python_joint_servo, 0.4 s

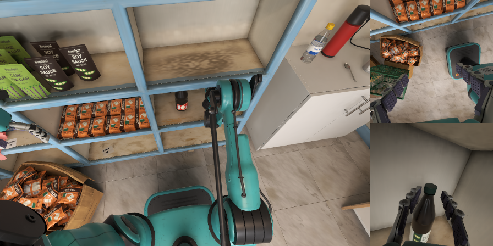R joints 6 70 161 -69 18 70, 802 -330 749, 91 -39 -11, -39 -92 0, 54. L joints 40 0 102 0 90 -40, 353 450 994, 0 0 -100, 0 -100 0, 116. Torso joints 19. Camera 41 -11 1510, 50 -8 -86, -16 -99 0
right.servo_j([0.098, 1.215, 2.806, -1.211, 0.322, 1.228])
right.gripper.move(0.054)
left.servo_j([0.704, 0.001, 1.781, 0.001, 1.570, -0.704])
left.gripper.move(0.116)
torso.move(0.019)

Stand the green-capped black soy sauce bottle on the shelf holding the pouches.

right.servo_j([0.122, 1.254, 2.729, -1.192, 0.285, 1.208])
